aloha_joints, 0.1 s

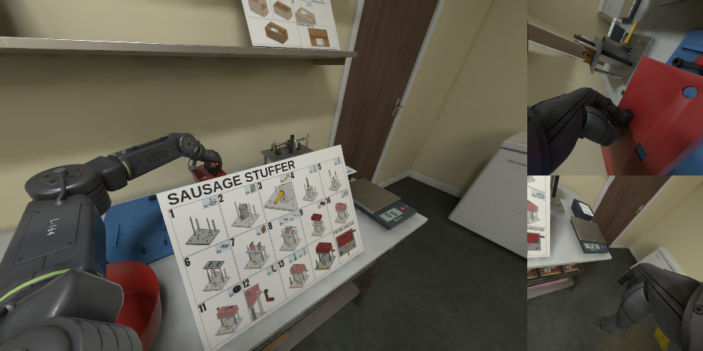R joints 110 69 -88 118 78 -81 50, 493 -270 255, 0 1 -100, 100 0 0, 38, tips 13 5 105, 13 74 105, 6 36 62, -9 34 55, -18 33 50. L joints 106 73 -109 68 101 -43 -44, 597 556 154, 23 35 -91, -88 47 -4, 10, tips 14 -27 104, 20 -50 105, 5 -50 105, -8 -35 47, -18 -35 43. Torso joints 640. Base. Head 30 31. Camera 132 46 533, 74 43 -52, 50 -87 0
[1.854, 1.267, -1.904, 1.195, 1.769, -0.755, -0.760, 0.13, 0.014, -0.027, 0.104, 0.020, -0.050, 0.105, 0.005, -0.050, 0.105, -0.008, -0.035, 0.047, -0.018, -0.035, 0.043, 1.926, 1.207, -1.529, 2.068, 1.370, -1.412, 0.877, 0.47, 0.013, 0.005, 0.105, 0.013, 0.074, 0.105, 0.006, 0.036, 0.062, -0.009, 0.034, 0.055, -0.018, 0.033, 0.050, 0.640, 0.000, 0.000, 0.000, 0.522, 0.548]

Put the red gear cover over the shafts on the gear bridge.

[1.999, 1.323, -1.950, 1.450, 1.381, -0.886, -0.215, 0.00, 0.013, -0.051, 0.094, 0.018, -0.038, 0.100, 0.004, -0.038, 0.099, -0.009, -0.036, 0.047, -0.018, -0.035, 0.043, 1.925, 1.207, -1.529, 2.067, 1.369, -1.411, 0.877, 0.47, 0.013, 0.005, 0.105, 0.013, 0.074, 0.105, 0.005, 0.037, 0.062, -0.009, 0.033, 0.055, -0.018, 0.033, 0.049, 0.640, 0.000, 0.000, 0.000, 0.520, 0.549]
